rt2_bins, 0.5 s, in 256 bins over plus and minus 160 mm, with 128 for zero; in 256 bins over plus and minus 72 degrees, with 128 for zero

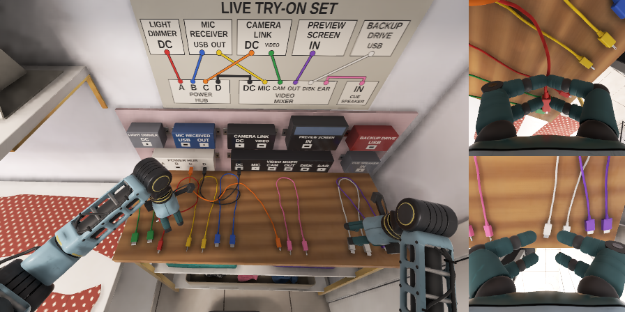R 340 -367 81, 18 0 -98, -1 -100 0, 24, tips 19 -20 109, 19 20 109, -19 20 109, -19 -20 109. L 409 199 59, -2 2 -100, -88 -47 0, 0, tips 19 5 109, 19 -6 109, -19 -12 108, -19 11 108. Base. Head 0 49. Camera 131 0 671, 66 0 -75, 0 -100 0

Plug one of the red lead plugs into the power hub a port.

0 128 128 128 128 128 128 200 128 128 128 128 128 128 128 128 128 128 128 128 141 144 134 128 128 70 255 128 128 128 128 128 128 128 128 128 128 128 128 128 128 128 128 128
